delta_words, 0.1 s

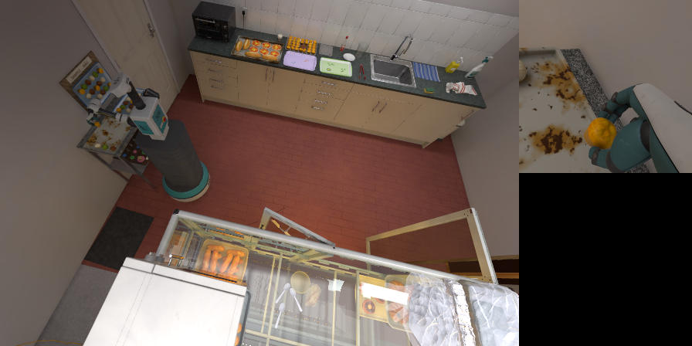R -1395 1513 1211, -1 100 0, -94 -1 -35, 38, tips 15 19 124, 23 72 125, 6 73 125, -10 41 60, -21 40 54. Base. Camera 1612, 5 89 44, 100 -6 0

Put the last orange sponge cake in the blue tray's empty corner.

R right 16 away 56 cw 4 tipright 1 close 15t500505499i500498500m500497499r500500499l500501499
